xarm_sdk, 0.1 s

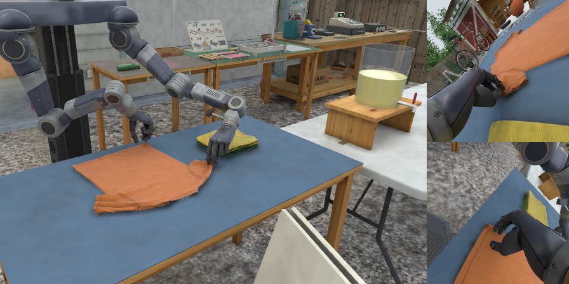R 314 117 47, 0 -5 -100, 1 100 -5, 22, tips 15 28 125, 24 65 126, 6 65 125, -10 40 66, -21 39 59. L 608 243 21, 11 -29 -95, -36 88 -31, 0, tips 19 -53 119, 28 -59 126, 5 -42 118, -10 -43 56, -22 -41 51. Base. Camera 1480 -600 639, -66 63 -41, 68 73 3
right.set_servo_cartesian([314.3, 117.5, 47.5, -177.3, -0.1, 179.7])
right.set_gripper_position(193)
right.move_thumb(14.8, 28.5, 124.7)
right.move_index(23.7, 65.0, 125.6)
right.move_middle(6.4, 65.5, 125.1)
right.move_ring(-10.0, 40.1, 66.1)
right.move_little(-21.4, 39.0, 59.4)
left.set_servo_cartesian([607.6, 242.7, 20.8, -161.9, -0.2, -157.9])
left.set_gripper_position(0)
left.move_thumb(19.3, -53.2, 119.1)
left.move_index(27.7, -59.1, 125.9)
left.move_middle(5.1, -42.4, 117.7)
left.move_ring(-9.8, -42.9, 55.9)
left.move_little(-21.8, -41.5, 51.0)
base.move(0.0, 0.0, 0.0)

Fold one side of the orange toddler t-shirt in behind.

right.set_servo_cartesian([310.6, 139.9, 42.7, -177.3, -0.1, 180.2])
right.set_gripper_position(196)
right.move_thumb(14.8, 28.2, 124.8)
right.move_index(23.1, 64.8, 124.9)
right.move_middle(6.4, 65.7, 125.1)
right.move_ring(-9.9, 40.2, 66.4)
right.move_little(-21.0, 38.9, 59.0)
left.set_servo_cartesian([607.6, 242.6, 20.8, -161.9, -0.2, -157.9])
left.set_gripper_position(1)
left.move_thumb(21.2, -78.0, 101.9)
left.move_index(19.2, -35.9, 115.2)
left.move_middle(5.3, -38.8, 114.8)
left.move_ring(-9.9, -43.1, 55.6)
left.move_little(-21.3, -41.0, 51.6)
base.move(0.1, 0.0, 0.0)
